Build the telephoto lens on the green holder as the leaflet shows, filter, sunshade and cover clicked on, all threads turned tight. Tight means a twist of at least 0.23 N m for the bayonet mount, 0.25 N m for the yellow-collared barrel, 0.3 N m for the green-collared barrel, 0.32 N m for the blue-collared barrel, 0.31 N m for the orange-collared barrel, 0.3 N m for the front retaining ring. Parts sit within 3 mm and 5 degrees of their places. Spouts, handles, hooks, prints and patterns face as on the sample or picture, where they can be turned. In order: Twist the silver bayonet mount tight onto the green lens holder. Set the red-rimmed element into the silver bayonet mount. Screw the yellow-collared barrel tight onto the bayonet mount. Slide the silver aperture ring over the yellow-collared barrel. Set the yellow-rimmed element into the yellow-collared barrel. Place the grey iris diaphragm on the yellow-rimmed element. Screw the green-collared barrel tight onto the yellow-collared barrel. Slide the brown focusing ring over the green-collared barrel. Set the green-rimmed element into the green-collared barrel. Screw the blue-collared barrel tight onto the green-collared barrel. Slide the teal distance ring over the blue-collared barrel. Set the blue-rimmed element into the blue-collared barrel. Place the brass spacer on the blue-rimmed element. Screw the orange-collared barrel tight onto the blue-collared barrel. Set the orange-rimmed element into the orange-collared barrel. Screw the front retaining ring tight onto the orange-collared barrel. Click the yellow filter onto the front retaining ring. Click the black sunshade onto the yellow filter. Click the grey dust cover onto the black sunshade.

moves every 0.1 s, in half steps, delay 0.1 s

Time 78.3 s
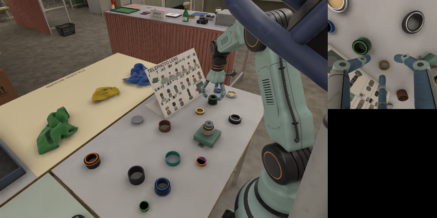C538 R559647477500600500460500408062t500461646i534519647m466519646e571545401

R516534565503482499500
R509530541503482499500
R504518518
hold
hold
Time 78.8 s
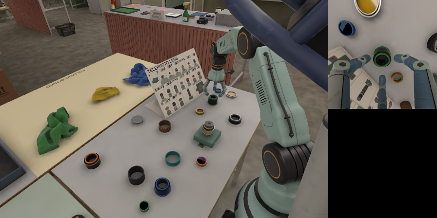C538 R563655493500600500474501403062t500461646i534519647m466519646e572556414

hold
R498518499
R498534499
R500540500
R500538500
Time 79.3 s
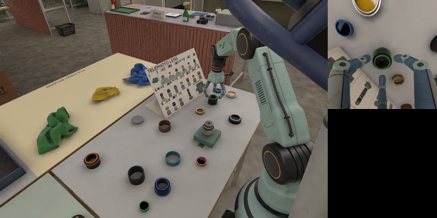C538 R563659492500600501474501403062t500461646i534519647m466519646e571557415

R500532500
R500524500
R500514500
R500506500
R500502500
